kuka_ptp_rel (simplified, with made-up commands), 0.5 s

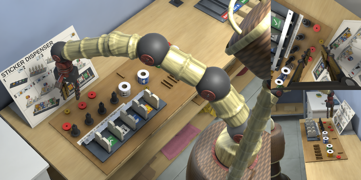R joints -14 40 20 59 0 61 79, 756 174 138, 0 -1 -100, 91 41 -1, 42. Torso joints 249. Base. Camera -102 821 1492, 38 -49 -79, -80 -60 -1

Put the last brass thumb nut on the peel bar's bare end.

PTP_REL {A1 -1.25, A2 7.96, A3 -0.47, A4 -5.53, A5 0.56, A6 -1.92, A7 -3.83}
